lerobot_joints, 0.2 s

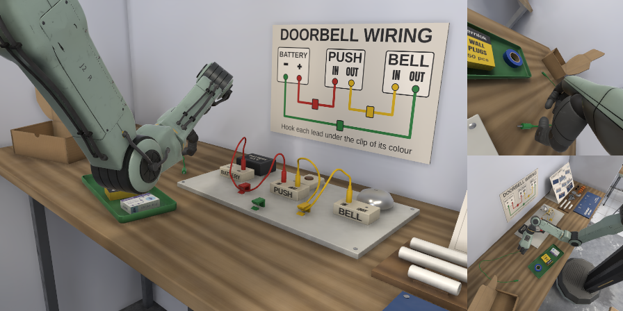R joints -17 25 89 43 -93 -85, 603 311 54, 28 20 -94, -30 95 11, 11, tips 22 35 129, 24 77 130, 8 52 90, -14 49 80. Torso joints 641. Camera -110 -547 377, 71 65 -29, 67 -74 0
{"j1.pos": -16.7, "j2.pos": 25.5, "j3.pos": 89.2, "j4.pos": 43.3, "j5.pos": -93.1, "j6.pos": -85.3, "grip.pos": 9, "thumb_x.pos": 22.3, "thumb_y.pos": 35.3, "thumb_z.pos": 128.6, "index_x.pos": 23.5, "index_y.pos": 77.4, "index_z.pos": 130.2, "middle_x.pos": 7.7, "middle_y.pos": 52.4, "middle_z.pos": 89.6, "ring_x.pos": -13.7, "ring_y.pos": 48.5, "ring_z.pos": 80.0, "t1.pos": 640.9}

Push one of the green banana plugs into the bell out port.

{"j1.pos": -16.0, "j2.pos": 25.5, "j3.pos": 89.5, "j4.pos": 43.8, "j5.pos": -96.5, "j6.pos": -98.1, "grip.pos": 9, "thumb_x.pos": 22.2, "thumb_y.pos": 35.5, "thumb_z.pos": 128.6, "index_x.pos": 23.5, "index_y.pos": 77.5, "index_z.pos": 130.3, "middle_x.pos": 7.4, "middle_y.pos": 52.5, "middle_z.pos": 89.7, "ring_x.pos": -13.7, "ring_y.pos": 48.5, "ring_z.pos": 80.3, "t1.pos": 640.9}
